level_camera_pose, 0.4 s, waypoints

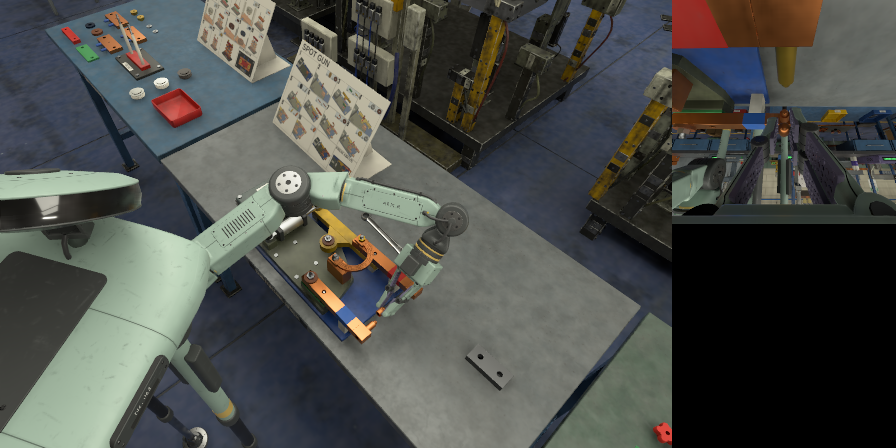R 119 899 472, -53 71 -46, 65 0 -76, 14. Base. Camera 1005, 0 79 62, 100 0 0
R530725368447571454565500424014 B500500500

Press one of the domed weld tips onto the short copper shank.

R530727368447571454565500424007
